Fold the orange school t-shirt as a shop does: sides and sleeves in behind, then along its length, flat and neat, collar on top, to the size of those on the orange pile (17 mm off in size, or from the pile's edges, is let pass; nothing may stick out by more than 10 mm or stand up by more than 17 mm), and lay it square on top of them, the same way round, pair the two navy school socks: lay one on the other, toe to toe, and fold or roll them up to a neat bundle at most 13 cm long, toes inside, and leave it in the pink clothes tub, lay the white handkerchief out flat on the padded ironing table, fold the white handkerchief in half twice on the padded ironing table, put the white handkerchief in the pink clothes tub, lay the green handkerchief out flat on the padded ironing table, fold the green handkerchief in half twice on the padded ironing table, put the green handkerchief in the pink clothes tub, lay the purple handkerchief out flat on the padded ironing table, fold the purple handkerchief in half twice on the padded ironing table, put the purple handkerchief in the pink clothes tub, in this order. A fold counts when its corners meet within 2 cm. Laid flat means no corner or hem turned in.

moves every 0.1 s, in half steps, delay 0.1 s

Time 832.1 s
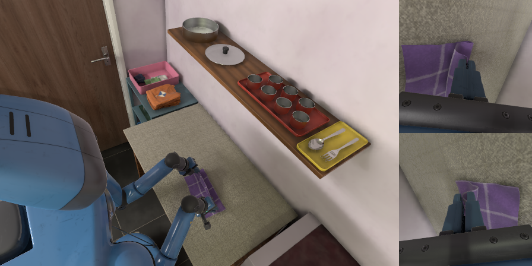C548 R535771368557577529432564465008e470763286 L512771422558577529568436534002e415763371

R478522488505500489500 L478522490506500491500
R484514492504500493500 L485516494504500493500
R493506496 L494506499
hold
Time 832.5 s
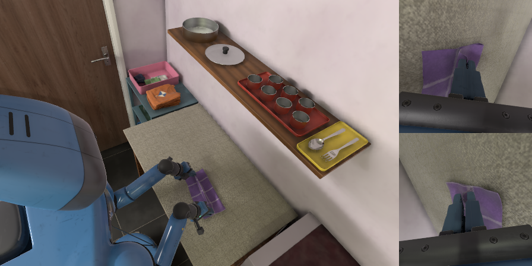C548 R531774367562572531436570467009e467763280 L509774420562572531564431532002e407763367

hold
L500500500
hold
R497504495500500498500 L494504499502500499500
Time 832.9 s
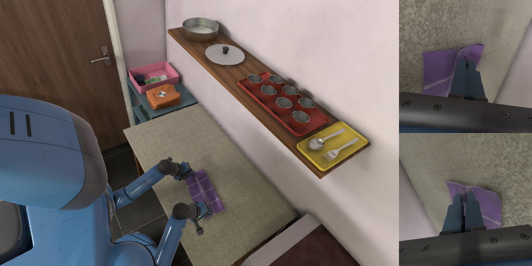C548 R531775367562572531436570468009e467763280 L509775420562572531564430532002e407763367

R491510494503500495500 L489512495503500495500
R487516493504500493500 L483516494504498493500
R485518492504500493500 L481516493504498493500
R487512493504500493500 L485512494503500495510
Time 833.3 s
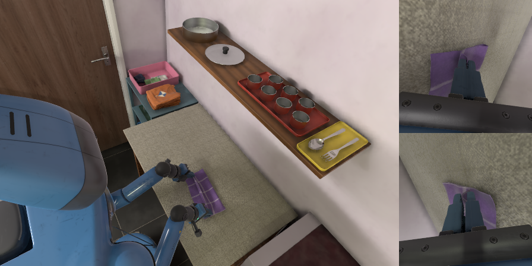C548 R529777366564569533438572469009e465763276 L506777419564569532562428531002e402763364

R493504494501500496500 L492504498503500497507
R499500498500500500510 L496500499500500498514
R500498500500500500508 L498498500500500500500
R494494499500500500509 L495494497500500500505
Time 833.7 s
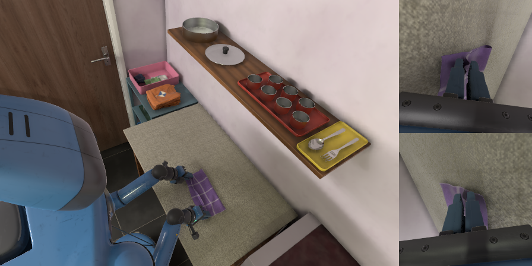C548 R527779364566567534440574470009e464763273 L504778418567567533560426530012e398763362

R487488495 L489488493
R484484492500500500510 L485484492
R484484492 L484482492
R485484492500500500503 L484484492500500500503
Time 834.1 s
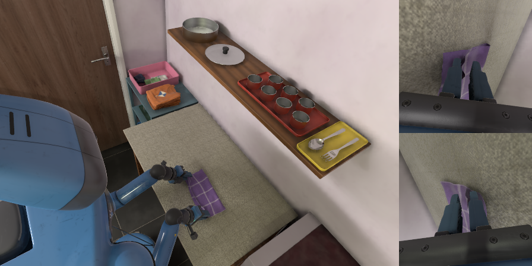C548 R525776363566567534440574470019e464763271 L502776417567567533560426530017e396763361

R485486492 L485484492
R487488495 L489488495
R495494497
hold
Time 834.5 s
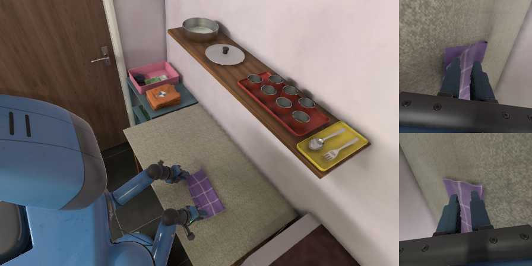C548 R522773362566567534440574470020e464763270 L499773416567567533560425530020e394762360

L500500500
hold
R500494500 L500494500
R498484500e501484502 L500482500e502484500
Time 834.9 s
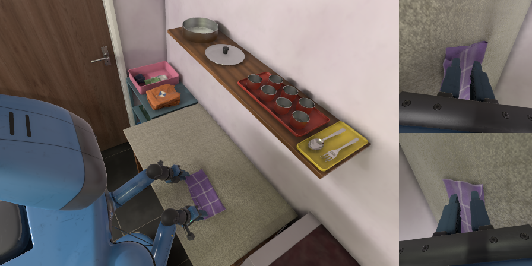C548 R522773362566567533440574470020e464763270 L499773416567567533560426530020e394762360

R498468500e500466500 L500468500e500466500
R500456500e501458502 L500456500e500458500
R500448500e502460507 L498448500e503460503
R500454500e501462504 L500452500e503462503
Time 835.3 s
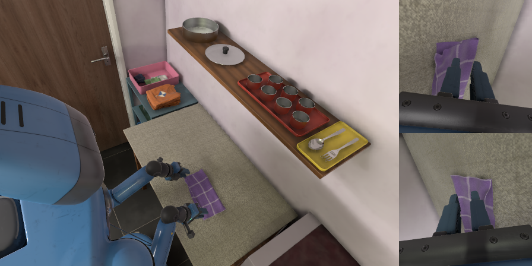C548 R522765362566567534440574470020e464757271 L499765416567567533560426530020e395757360

R500462500e500462502 L500462500e502462500
R500464500e500462500 L500464500e500462500
R500462500e500462500 L500464500e500462500
R500466500e500462498 L500466500e498460500
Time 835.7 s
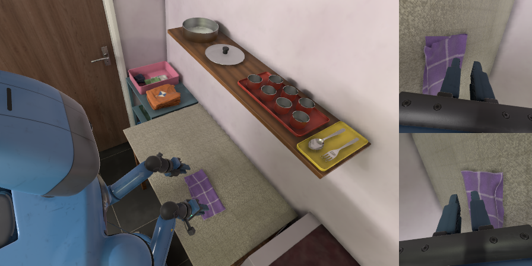C548 R522756362566567533440574470020e464749271 L499755416567567533560426530020e395748360

R500478500e499464496 L500478498e494462499
L500492498
L500498500
R500498500
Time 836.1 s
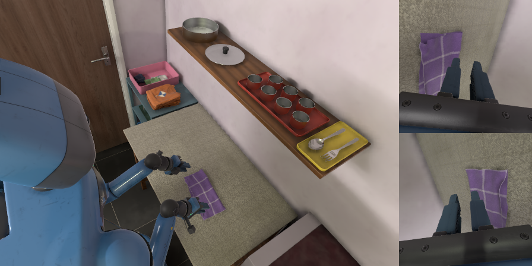C548 R522752362566567533440574470020e464742270 L499752415567567533560426530020e394741360

hold
hold
R507516514495500511496 L502516499495500511496
R514532526488500522492 L507532498490500522492
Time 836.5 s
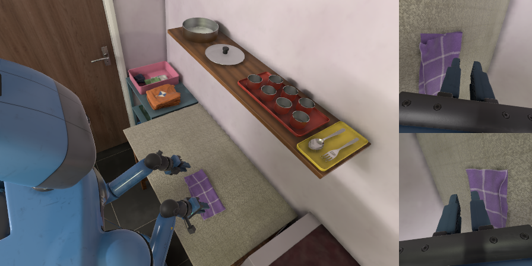C548 R522752362565568533439573469020e464742270 L499752415566568533561426530020e394741360

R519538532485502525500 L511538499487500526500
R518538534487502526489 L508538500487500528489
R514536533487500528500 L507536498487500528500
R513534530487500528500 L507534496487500526500
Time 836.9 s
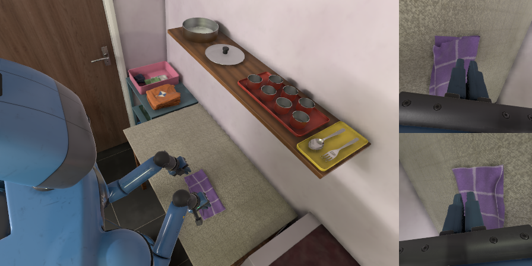C548 R526761369551582525426557464008e468742283 L501761415551582526574443537008e404742365

R515532529487500526500 L505534495487500526500
R515534529487500526492 L505534497487500526492
R515534531487500526500 L507534498487500526500
R513532530490500524500 L507534498487500526500
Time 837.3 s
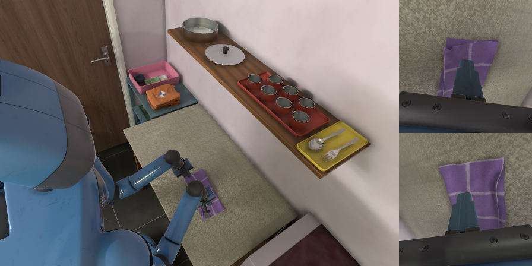C548 R529769376533593516417537459000e475739297 L502769414533593517583463541000e414742370

R507532520491500520500 L501534496489500520500
R499532510492500515500 L495534495492500515500
R493532504495500511500 L493534494495500513500
R491528502495500511500 L493530496495500511500
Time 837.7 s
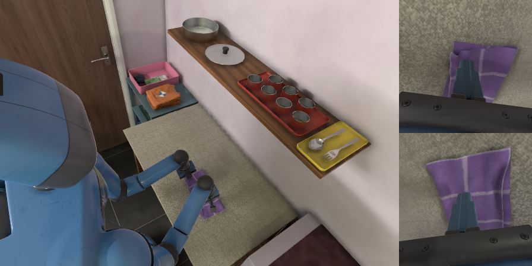C548 R531776380520598509413522457000e481736306 L502777414519598510587478544000e421741374

R484520496 L494522499
R476510490 L498512500
R471506484 L499508498
R471506484 L497506497500500500500
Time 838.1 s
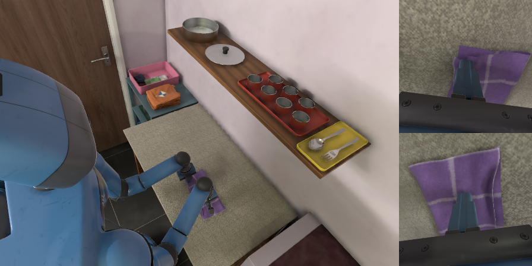C548 R526781379516598507412517456000e481736305 L501781413515598508588483544000e422740374

R478504488 L496502501
R485500492 L499500506
R489500495 L498500508
R491502496 L498500510
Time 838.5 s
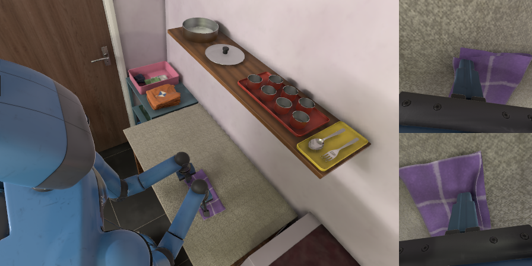C548 R522781376516598508412518456000e478738301 L501782414515598508588483544000e422741374

R491500496 L498498508
R489498495 L498498508
R489500493 L496500507
R491498494 L496498507
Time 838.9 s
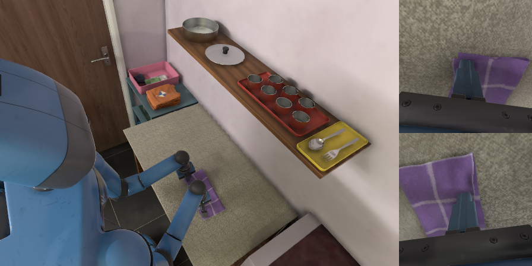C548 R520781375516598508412518456000e477738300 L500782416515598508588483544000e422740374

R495486497 L497486505
R500472500 L499474506
R515466500 L499468514
R527468499 L497466522
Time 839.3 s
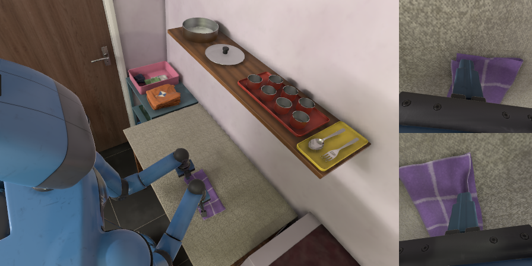C548 R519777375516598508412518456000e476738300 L499778417515598508588483544000e422740375

R531468500 L497464526
R531468500 L497466528
R533470498 L495468528
R529470499 L496468526
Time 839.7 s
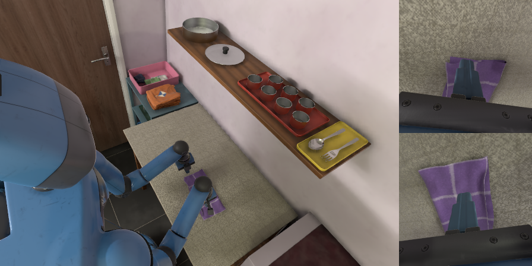C548 R527769375516598508412517456000e481737304 L499770424515598508588483544000e426739379

R517482498 L499480514
hold
hold
hold
L501516486
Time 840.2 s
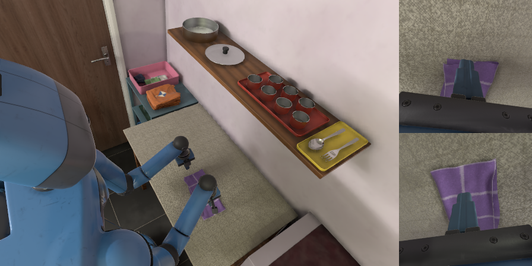C548 R529767374516598508412517456000e482736305 L498767426515598508588483544000e427739380

L505532470
L507536465
R500498500 L507536465
L506536467
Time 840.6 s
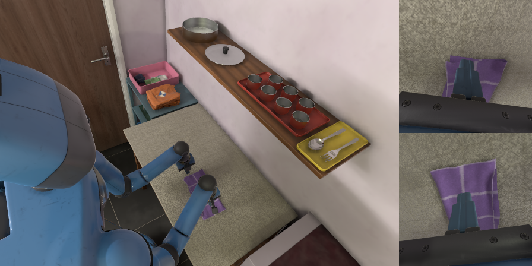C548 R529767374516598507412517456000e482736305 L499773421515599508588483544000e425740377

L504536468
L503526478
L500514492
R500500500 L499510496
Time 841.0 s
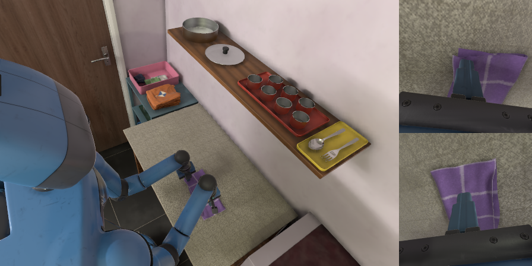C548 R529767374516598507412517456000e482736305 L501780414515598508588483544000e422740374

L499508498
L500504502
L500500506
L502500509
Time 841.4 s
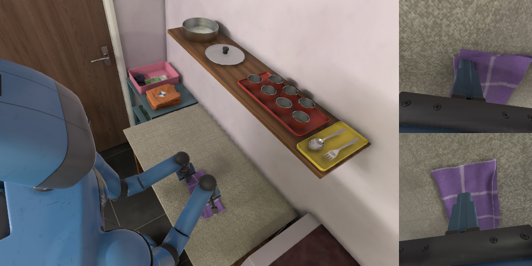C548 R529767375516598507412517456000e482736305 L500782414515598508588483544000e422741374

L499500510
L499500510
L500500508
L500498508
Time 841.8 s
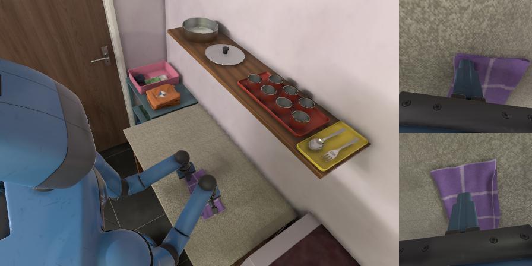C548 R529767375516598507412517456000e482736305 L501782416515598508588483544000e422740375

L500496508
L500486508
L500474508
L497468520
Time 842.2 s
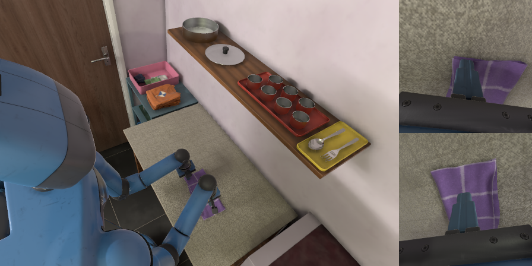C548 R529767375516598507412517456000e482736305 L500781418515599508588483544000e423740376

L492466531
L490466539
L492466539
L492466539
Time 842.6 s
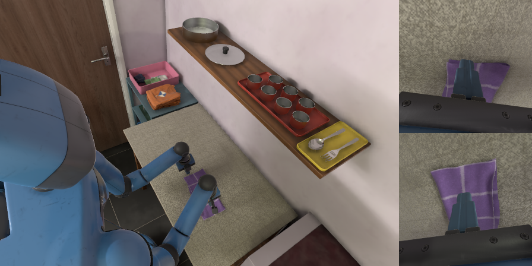C548 R529767374516598507412517456000e482736305 L499773424515598508588483544000e426739379

L493468535
L495480521
hold
hold
